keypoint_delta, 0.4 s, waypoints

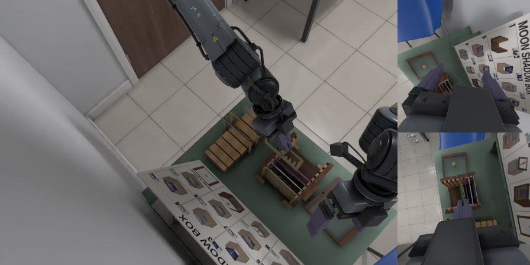R 139 813 278, 35 86 -37, -73 0 -68, 2. L 202 689 64, -24 89 -39, -94 -31 -12, 94. Base. Camera 1039, -10 93 37, 99 10 0

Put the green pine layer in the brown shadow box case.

R551509484497500497504500503 L500500500500500500500500500 B500500500
